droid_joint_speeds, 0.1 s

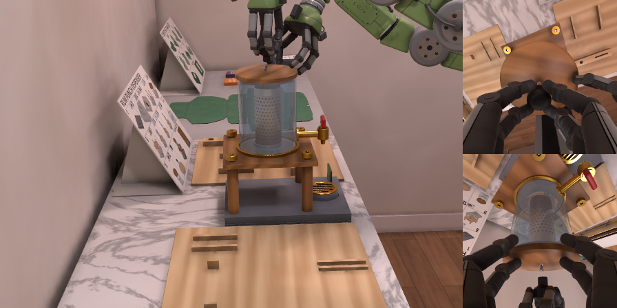R joints 4 5 87 39 83 -133 -84, 610 -101 351, 36 51 -78, -82 57 0, 55, tips 19 -36 146, 18 35 146, -18 36 147, -18 -35 147. L joints -23 84 21 9 63 -151 164, 647 -42 400, 0 1 -100, -20 -98 -1, 7, tips 19 10 146, 18 -13 146, -18 -15 146, -18 12 146. Torso joints 817. Base. Camera 446 1439 697, 18 -92 -35, -98 -18 -4

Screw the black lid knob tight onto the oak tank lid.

[0.00, 0.02, 0.01, -0.02, 0.01, -0.02, 0.02, 0.56, 0.000, 0.000, 0.000, 0.000, 0.000, 0.000, 0.000, 0.000, 0.000, 0.000, 0.000, 0.000, 0.00, -0.03, -0.02, 0.04, -0.03, 0.04, -0.03, 1.00, 0.000, 0.000, 0.000, 0.000, 0.000, 0.000, 0.000, 0.000, 0.000, 0.000, 0.000, 0.000, -0.009, 0.000, 0.000, 0.00]
